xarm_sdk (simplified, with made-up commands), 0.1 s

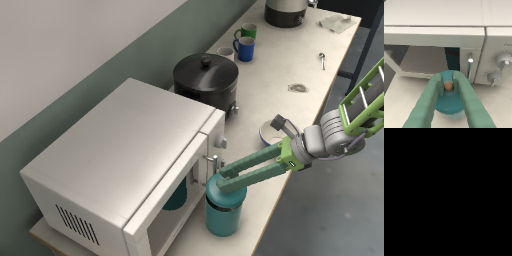R 510 350 216, 36 61 -71, 86 -51 0, 19. Camera -12 581 949, 70 -18 -69, -27 -96 -1
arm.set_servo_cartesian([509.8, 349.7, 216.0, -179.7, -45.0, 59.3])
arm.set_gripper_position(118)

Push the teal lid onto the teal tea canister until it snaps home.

arm.set_servo_cartesian([512.7, 351.0, 205.6, -179.8, -45.0, 59.3])
arm.set_gripper_position(0)
